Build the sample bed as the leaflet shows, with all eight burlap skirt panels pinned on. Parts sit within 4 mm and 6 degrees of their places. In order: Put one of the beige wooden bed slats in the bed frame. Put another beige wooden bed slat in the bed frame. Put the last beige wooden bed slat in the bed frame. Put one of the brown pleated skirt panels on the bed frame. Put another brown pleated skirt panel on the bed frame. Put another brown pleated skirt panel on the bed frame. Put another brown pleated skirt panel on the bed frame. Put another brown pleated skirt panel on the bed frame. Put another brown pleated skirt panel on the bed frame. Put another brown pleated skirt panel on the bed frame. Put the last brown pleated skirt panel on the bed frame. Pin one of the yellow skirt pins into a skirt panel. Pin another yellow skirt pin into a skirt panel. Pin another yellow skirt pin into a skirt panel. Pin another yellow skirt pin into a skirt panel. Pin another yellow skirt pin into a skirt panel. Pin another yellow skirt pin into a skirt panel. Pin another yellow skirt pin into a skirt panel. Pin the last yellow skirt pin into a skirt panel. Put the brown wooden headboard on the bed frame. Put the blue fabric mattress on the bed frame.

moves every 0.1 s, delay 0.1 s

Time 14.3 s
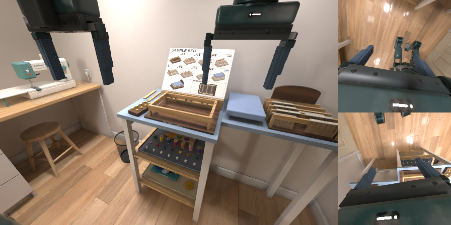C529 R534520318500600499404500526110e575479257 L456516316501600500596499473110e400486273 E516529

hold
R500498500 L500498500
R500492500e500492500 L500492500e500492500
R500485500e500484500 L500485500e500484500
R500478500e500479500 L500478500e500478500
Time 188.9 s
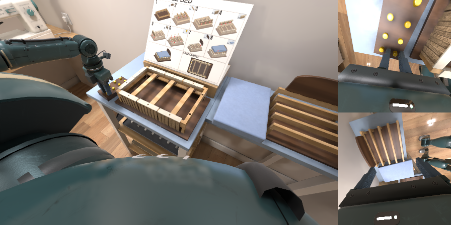C552 R623531310500600500448500414110e605488238 L427609367500600500584500446024e387534306 E531552

L500500500
hold
L500500500500500500476
hold
hold
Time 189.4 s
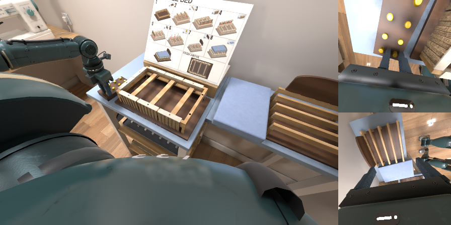C551 R623531310500600500448500414110e605488238 L427609367500600500584500446018e387534306 E531552

hold
hold
hold
L500487500
L501473500
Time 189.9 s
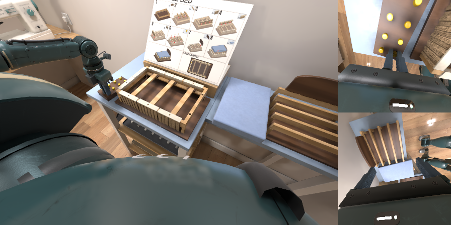C551 R623531310500600500448500414110e605488238 L427609367500600500584500446010e387534306 E531552

L503460500
L506454499
L514455500
L524463500
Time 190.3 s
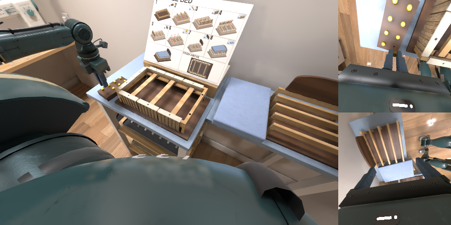C551 R623531310500600500448500414110e605488238 L429594367500600500584500446010e386533305 E531552

L535474501
L544483501
L550492501
L553497501500500499500
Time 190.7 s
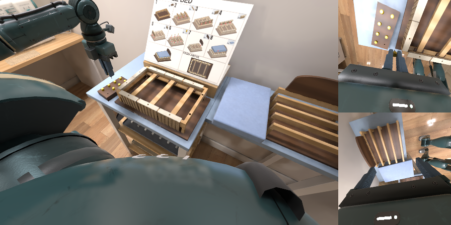C551 R623531310500600500448500414110e605488238 L442582367500600500584500446010e391535312 E531552

L555500500e528504530
L555500500e532503530
L555501501e536502530
L554501501
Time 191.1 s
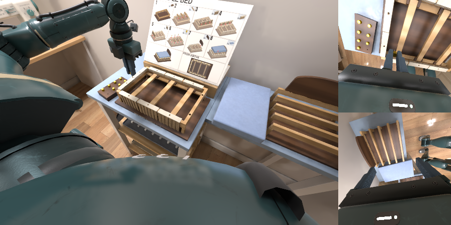C551 R623531310500600500448500414110e605488238 L465581368500600500584500446010e403537325 E531552

L555500501
L555500500500500499500
L554501500
L554501501
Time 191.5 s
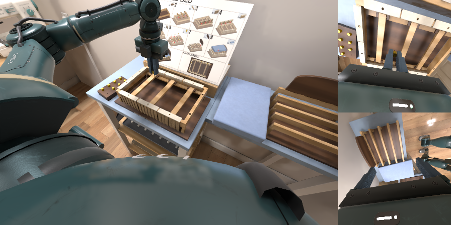C551 R623531310500600500448500414110e605488238 L488580368500600500584500446010e420538336 E531552

L554501501
L554500500
L553502500e549497508
L550506500500500500500
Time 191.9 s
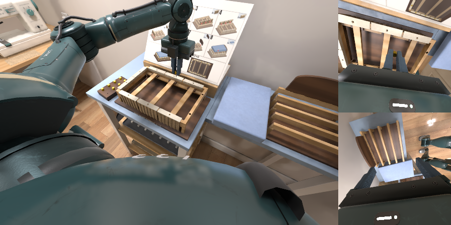C552 R623531310500600500448500414110e605488238 L510580368500600500584500446010e441539342 E531552

L537512500
L522517500500500499500
L509513501
hold
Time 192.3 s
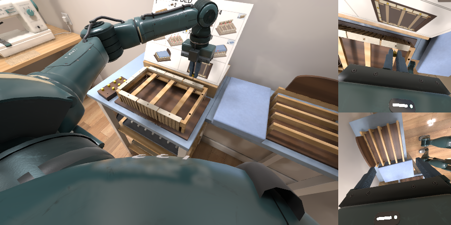C551 R623531310500600500448500414110e605488238 L527585368500600500584500446010e456540343 E531552

hold
hold
L500501500
L500503501
L499504502
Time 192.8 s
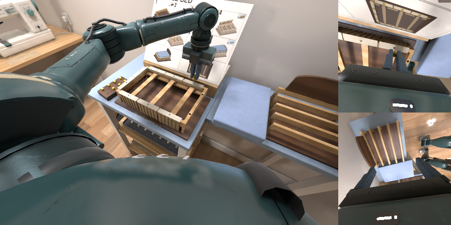C551 R623531310500600500448500414110e605488238 L527586368500600500584500446010e456541343 E531552

L499505502
L499505501
L500505500
L500506500
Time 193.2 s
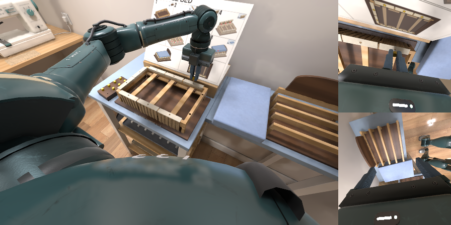C552 R623531310500600500448500414110e605488238 L527588369500600500584500446010e456542343 E531552

L500506500
L500506500
L500505500
L500506501
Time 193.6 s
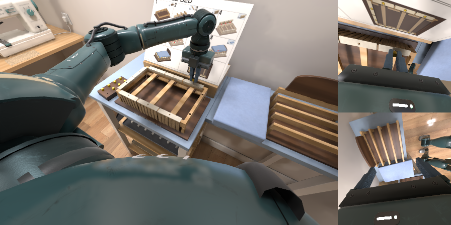C551 R623531310500600500448500414110e605488238 L527590369500600500584500446010e456543343 E531552

L500506501
L499506500
L499506500
L499505501
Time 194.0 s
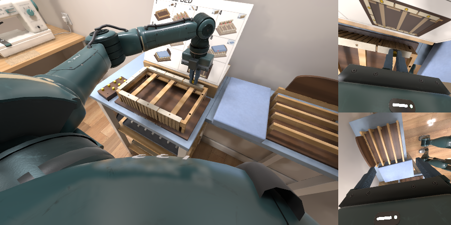C551 R623531310500600500448500414110e605488238 L527593369501600500584500446010e456544343 E531552

hold
L500502501
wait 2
L500500500
hold
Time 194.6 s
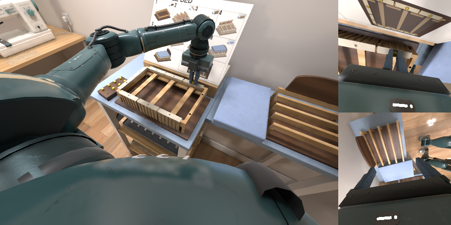C551 R623531310500600500448500414110e605488238 L527593369501600500584500446010e456544343 E531552

hold
hold
L500500501500500500514
hold
hold
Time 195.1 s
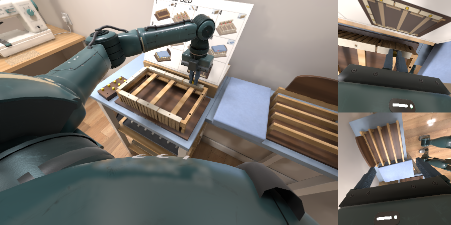C551 R623531310500600500448500414110e605488238 L527593369500600500584500446015e456544343 E531552

hold
hold
hold
L500490500
L497480500
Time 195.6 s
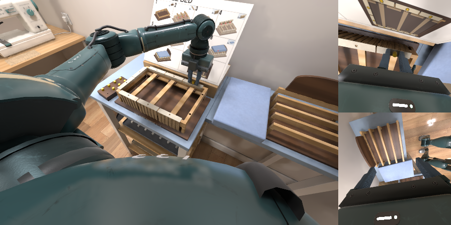C551 R623531310500600500448500414110e605488238 L527593369500600500584500446024e456544343 E531552

L485478501
L470483501
L456491502
L447496502
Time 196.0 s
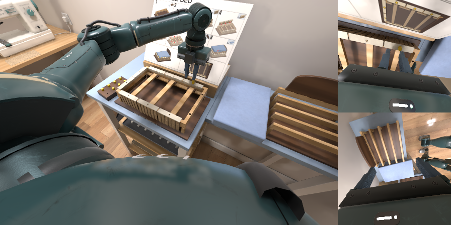C551 R623531310500600500448500414110e605488238 L521586370500600500584500446024e450542343 E531552

L443499502
L443499502e449495487
L444500502500500501500
L444500502
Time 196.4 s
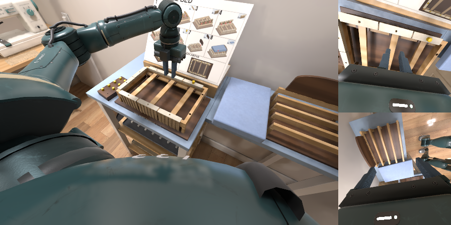C552 R623531310500600500448500414110e605488238 L498585370501600500584499446024e429541339 E531552

L444500502
L444500502
L444500502
L444499502
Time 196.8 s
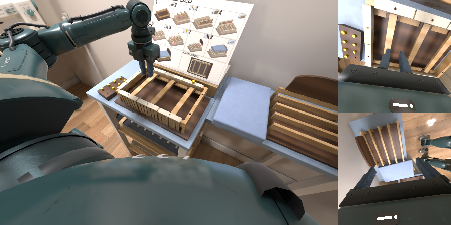C552 R623531310500600500448500414110e605488238 L475585371500600500584500446024e411539331 E531552

L443499502
L443499502
L444500502
L445502502
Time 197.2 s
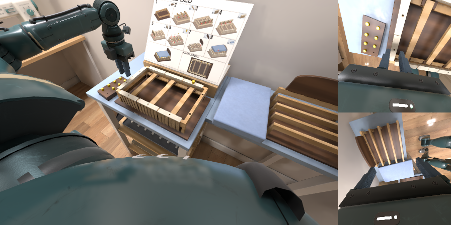C551 R623531310500600500448500414110e605488238 L451585372501600500584499446024e397537319 E531552

L448507502
L452515501
L461525501
L471533501
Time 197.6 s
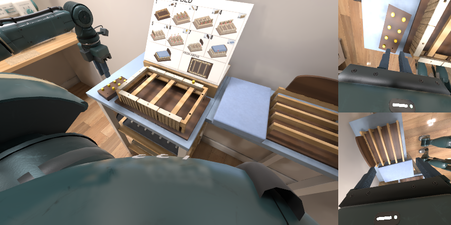C551 R623531310500600500448500414110e605488238 L429588373501600500584499446024e389534308 E531552

L483534501
L493529500
L498517500
L500507500
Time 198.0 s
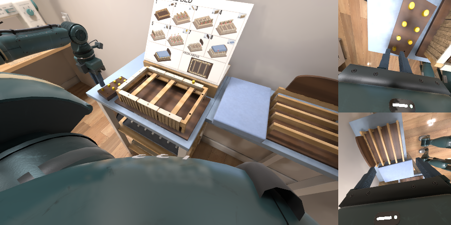C552 R623531310500600500448500414110e605488238 L420601373501600499585499447024e387534306 E531552

hold
hold
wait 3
L501499500
hold
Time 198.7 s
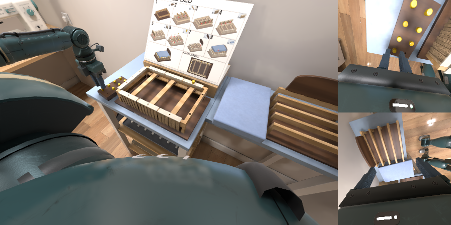C551 R623531310500600500448500414110e605488238 L420603373501600500585499447024e387534306 E531552

hold
hold
L500505500
L500510500
L499513500
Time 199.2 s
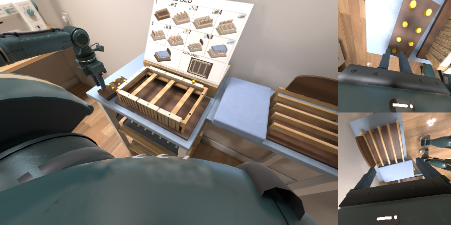C551 R623531310500600500448500414110e605488238 L421603373501600500585499447024e387534306 E531552

L499512500
L500507500
hold
hold
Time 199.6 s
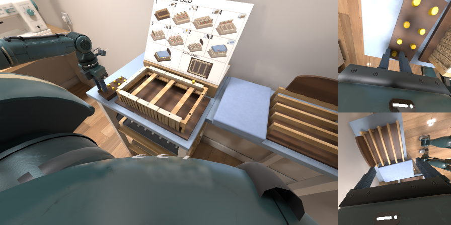C552 R623531310500600500448500414110e605488238 L421608373501600499584499447024e388534307 E531552

L500500500501500501476
hold
L499500500500500500500
hold
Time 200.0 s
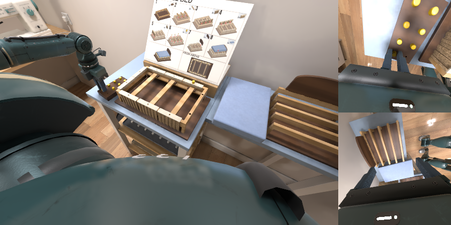C551 R623531310500600500448500414110e605488238 L421608373500600500584500446011e388534307 E531552

hold
hold
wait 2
L501488500
L501474500
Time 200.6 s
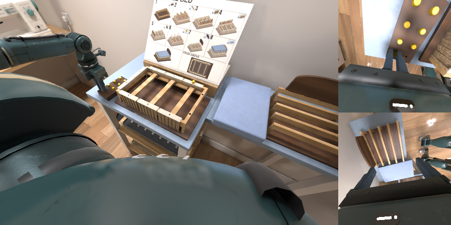C552 R623531310500600500448500414110e605488238 L420608373500600500584500446010e388534307 E531552

L503461500
L506456500
L513458501
L521464502
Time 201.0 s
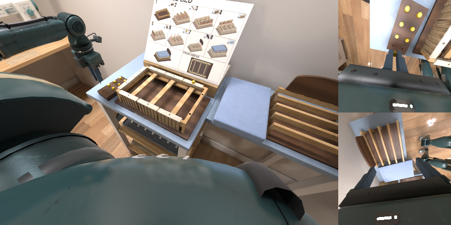C551 R623531310500600500448500414110e605488238 L422591373500600500585500447010e387533306 E531552

L532473504
L540482505
L547491505e519506526
Re500498499 L552497505e524504528
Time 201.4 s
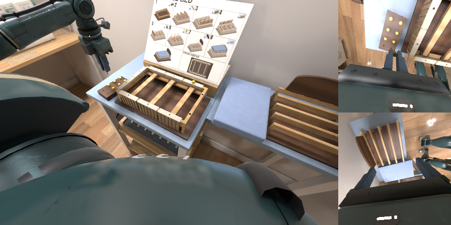C552 R623531310500600500448500414110e605488238 L436581374500600500584500446010e391535312 E531552

L554500506e527504529
L554500506500500499500e530505529
L554501506e532505527
L554501506
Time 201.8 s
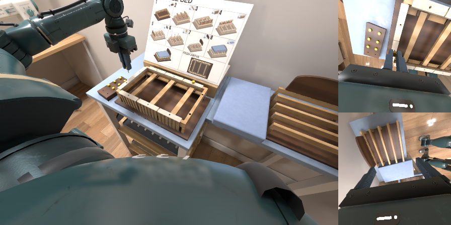C552 R623531310500600500448500414110e605487238 L459580377500600500584500446010e402537324 E531552

L554501505
L553501505
L554500506
L554501506
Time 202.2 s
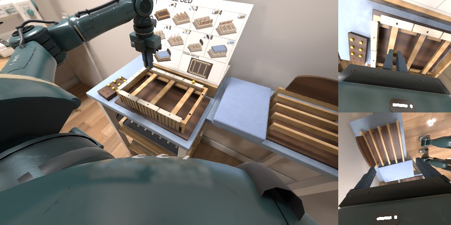C552 R623531310500600500448500414110e605487238 L481581379500600500584500446010e418539335 E531552

L553503506
L549506505e543498512
L537512504500500500500e533501507
L522516502
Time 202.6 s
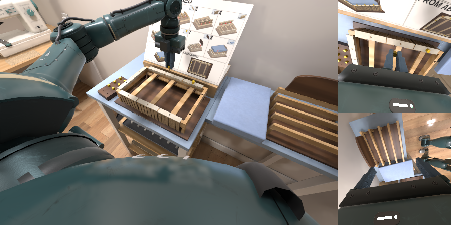C552 R623531310500600500448500414110e605487238 L503582381500600500584501446010e437540342 E531552

L509512501
L502505500
hold
hold
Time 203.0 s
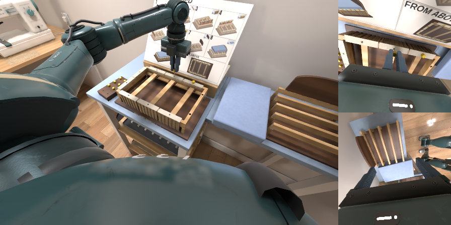C551 R623531310500600500448500414110e605487238 L507586382500600500584500446010e443541343 E531552

hold
hold
hold
L499500500
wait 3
L500501500
L500502500
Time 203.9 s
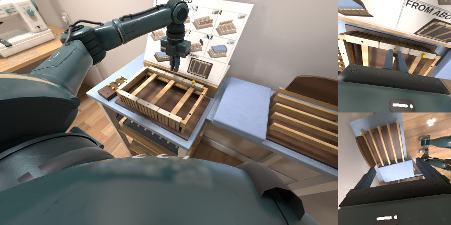C551 R623531310500600500448500414110e605488238 L506586382500600500584500446010e442541342 E531552

L499503500
L499504500
L499505500
L500505500
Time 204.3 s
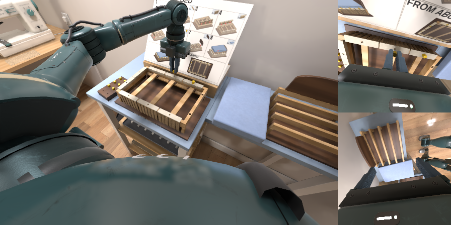C551 R623531310500600500448500414110e605488238 L506587382500600500584500446010e442542342 E531552

L500505500
L501506500
L500506500
L500500500
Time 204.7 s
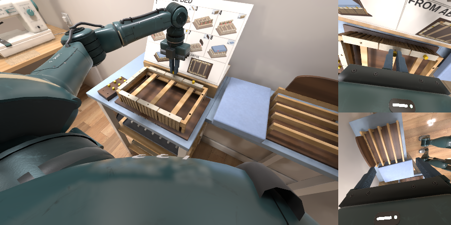C551 R623531310500600500448500414110e605488238 L506589382500600501584501446010e442543342 E531552

hold
hold
hold
hold
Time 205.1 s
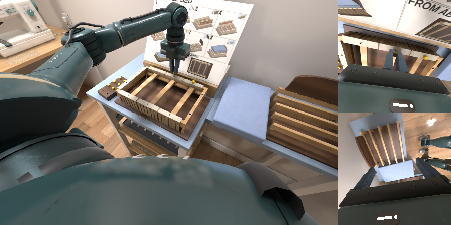C551 R623531310500600500448500414110e605488238 L506589382500600500584500446010e442543342 E531552

hold
L501496500
L501492500
L500493500
hold
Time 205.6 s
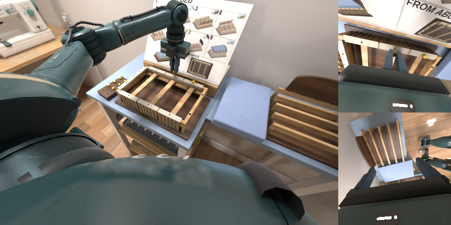C551 R623531310500600500448500414110e605488238 L506587382500600500584500446010e442542342 E531552

hold
hold
L501501501
L501503501
L500505500
